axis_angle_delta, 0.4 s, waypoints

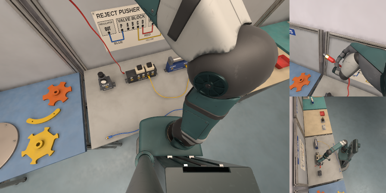R 430 473 1491, -2 57 -82, 94 29 18, 0, tips 18 37 107, 19 51 108, 7 45 63. Base. Head 0 64. Camera 2 173 1628, 44 0 -90, 0 -100 0

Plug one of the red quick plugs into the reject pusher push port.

position: -4.4 -7.4 1.1; rotation: -0.70 0.67 -0.25 6.4; thumb: 0.3 1.8 -1.2; index: 0.4 -1.6 -1.3; middle: 0.0 0.0 -0.1
base: 0.0 0.0 0.0
